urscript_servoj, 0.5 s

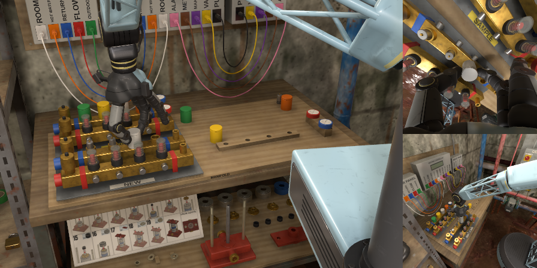R joints -64 62 -41 82 44 51 49, 669 494 102, 5 -2 -100, 80 -60 5, 28, tips 0 -27 174, 30 102 174, 0 23 177, -30 98 175. Torso joints 589. Camera -327 396 630, 88 -7 -48, -9 -100 -2
servoj([-1.1233, 1.0891, -0.7099, 1.4338, 0.7719, 0.8830, 0.8511])
rq_move(209)
set_thumb([0.000, -0.027, 0.174])
set_index([0.030, 0.102, 0.174])
set_middle([0.000, 0.023, 0.177])
set_ring([-0.030, 0.098, 0.175])
set_torso([0.589])

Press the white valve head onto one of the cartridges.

servoj([-1.1369, 1.0886, -0.7323, 1.4373, 0.7841, 0.8977, 0.8440])
rq_move(234)
set_thumb([0.000, 0.005, 0.160])
set_index([0.030, 0.108, 0.169])
set_middle([0.000, -0.026, 0.149])
